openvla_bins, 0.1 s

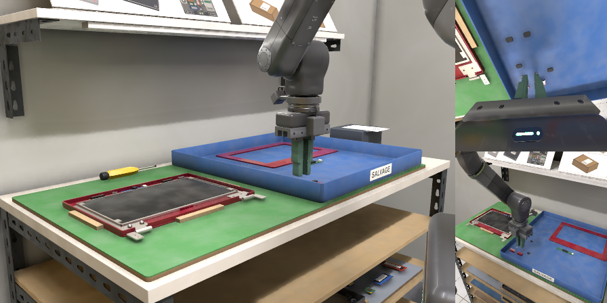R 154 37 905, 0 98 20, 82 -12 56, 13. Base. Camera 1064, 0 -98 -20

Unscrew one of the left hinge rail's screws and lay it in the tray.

115 124 117 128 130 128 29 128 128 128
